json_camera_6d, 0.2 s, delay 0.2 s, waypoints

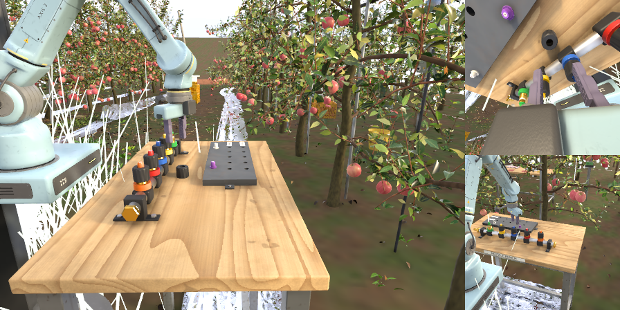R -141 -57 811, 0 95 30, -51 26 -82, 43. Camera 1155, 0 -95 -30
{"arm": {"position": [-0.141, -0.057, 0.811], "rotation": [0.858, 0.150, -0.491, -0.513, 0.260, -0.818], "gripper": 0.043}}

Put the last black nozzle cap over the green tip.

{"arm": {"position": [-0.139, -0.005, 0.826], "rotation": [1.000, -0.012, 0.011, 0.014, 0.299, -0.954], "gripper": 0.043}}
